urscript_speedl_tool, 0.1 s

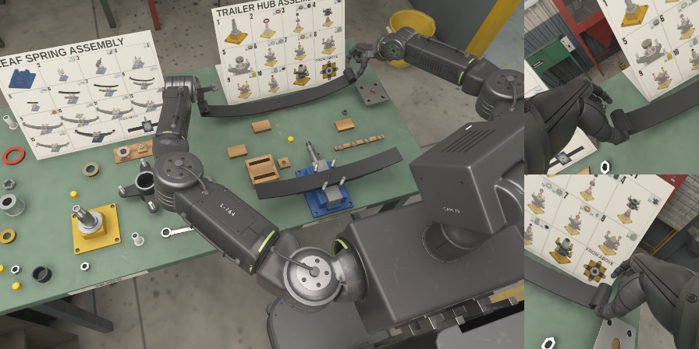R 318 877 881, -25 97 -8, -29 0 96, 38, tips 12 4 104, 13 74 105, 6 36 62, -8 34 55, -18 33 50. L -149 876 734, 25 97 8, 30 0 -95, 38, tips 13 -5 105, 13 -74 105, 6 -36 62, -8 -34 56, -18 -33 50. Base. Camera 988, 3 88 48, 100 -3 0

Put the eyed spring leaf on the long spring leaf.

speedl(in_tool([-0.017, -0.006, 0.062, 0.00, 0.00, 0.00]), a=5) # right
rq_move(135) # right
set_thumb([0.000, 0.000, 0.000]) # right
set_index([0.000, 0.000, 0.000]) # right
set_middle([0.000, 0.000, 0.000]) # right
set_ring([0.000, 0.000, 0.000]) # right
set_little([0.000, 0.000, 0.000]) # right
speedl(in_tool([-0.025, 0.003, 0.066, 0.00, 0.00, 0.00]), a=5) # left
rq_move(135) # left
set_thumb([0.000, 0.000, 0.000]) # left
set_index([0.000, 0.000, 0.000]) # left
set_middle([0.000, 0.000, 0.000]) # left
set_ring([0.000, 0.000, 0.000]) # left
set_little([0.000, 0.000, 0.000]) # left
set_base([0.000, 0.000, 0.00])
